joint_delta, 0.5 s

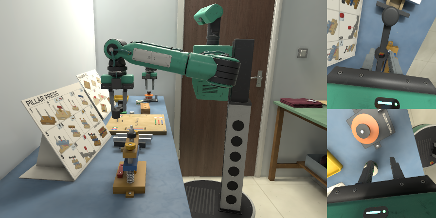R joints 86 64 -88 112 -92 90 140, 526 -336 120, -1 0 -100, -100 4 1, 40. L joints 86 104 -75 101 93 -100 -77, 356 682 212, -1 0 -100, -96 -27 1, 32. Torso joints 626. Base. Camera 6 1505 431, 21 -95 -24, -98 -22 2

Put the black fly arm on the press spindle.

R501500501500501502499500 L482530513346475498315469 T498 B500500500
